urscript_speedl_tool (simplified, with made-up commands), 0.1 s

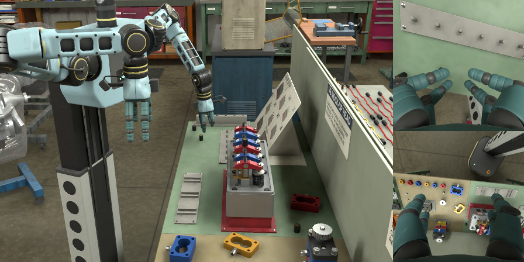R -154 432 1037, 0 100 0, -3 0 100, 112, tips 19 -66 131, 19 66 131, -19 66 131, -19 -66 131. L 30 747 1768, 8 100 1, 14 -1 -99, 26, tips 19 21 109, 19 -21 109, -19 -19 131, -19 19 131. Base. Camera 831, -1 40 92, 100 2 0

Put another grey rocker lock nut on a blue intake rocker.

right: speedl(in_tool([0.000, 0.000, 0.000, 0.00, 0.00, 0.00]), a=5)
right: rq_move(0)
right: set_thumb([0.000, 0.000, 0.000])
right: set_index([0.000, 0.000, 0.000])
right: set_middle([0.000, 0.000, 0.000])
right: set_ring([0.000, 0.000, 0.000])
left: speedl(in_tool([0.016, -0.107, 0.057, 0.05, -0.02, -0.57]), a=5)
left: rq_move(195)
left: set_thumb([0.000, 0.000, 0.000])
left: set_index([0.000, 0.000, 0.000])
left: set_middle([0.000, 0.000, 0.000])
left: set_ring([0.000, 0.000, 0.000])
set_base([0.000, 0.000, 0.00])
